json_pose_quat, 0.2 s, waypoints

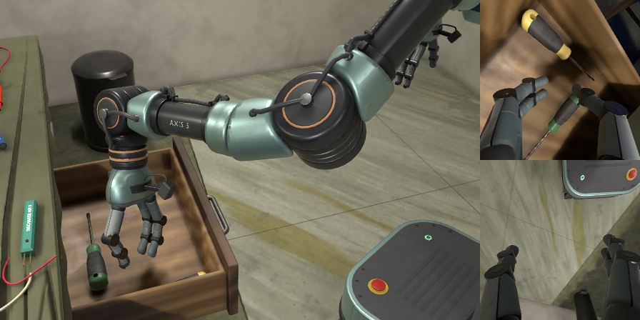R 329 -237 79, 0 0 -100, 0 100 0, 126, tips 0 -75 146, 12 74 147, -12 74 147. L 330 644 60, -28 24 -93, -20 93 30, 37, tips 0 27 145, 12 -26 146, -12 -27 147. Camera -224 958 693, 57 -57 -59, -70 -71 0
{"right": {"position": [0.329, -0.237, 0.079], "rotation": [0.001, 0.000, -1.000, 0.001], "gripper": 0.126, "thumb": [0.000, -0.075, 0.146], "index": [0.012, 0.074, 0.147], "middle": [-0.012, 0.074, 0.147]}, "left": {"position": [0.330, 0.644, 0.060], "rotation": [0.126, 0.119, -0.975, -0.140], "gripper": 0.037, "thumb": [0.000, 0.027, 0.145], "index": [0.012, -0.026, 0.146], "middle": [-0.012, -0.027, 0.147]}}

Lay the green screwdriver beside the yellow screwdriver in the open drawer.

{"right": {"position": [0.329, -0.237, 0.080], "rotation": [0.000, 0.000, -1.000, 0.001]}, "left": {"position": [0.355, 0.659, 0.062], "rotation": [0.100, -0.031, -0.984, -0.145], "gripper": 0.038, "thumb": [0.000, 0.026, 0.145], "index": [0.012, -0.026, 0.147]}}
